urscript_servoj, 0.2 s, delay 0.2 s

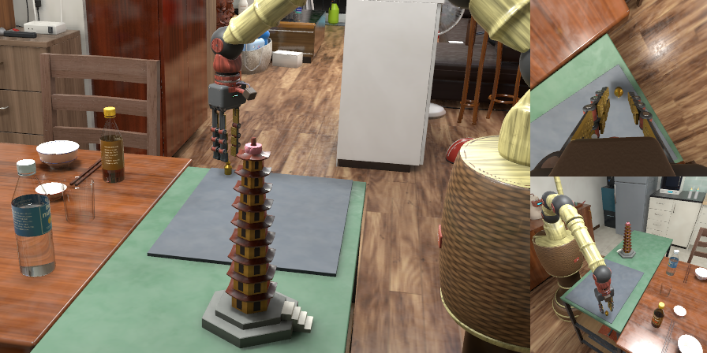R joints 24 52 21 53 0 54 6, 730 -302 73, -1 1 -100, -50 -86 0, 38. Torso joints 227. Base. Camera 337 1301 649, 17 -92 -37, -98 -19 2
servoj([0.4118, 0.9109, 0.3731, 0.9267, 0.0085, 0.9367, 0.1111])
rq_move(181)
set_torso([0.227])
set_base([0.000, 0.000, 0.0000])

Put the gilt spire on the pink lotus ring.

servoj([0.4124, 0.9533, 0.3894, 0.9133, 0.0129, 0.8826, 0.1073])
rq_move(227)
set_base([0.000, 0.000, -0.0001])
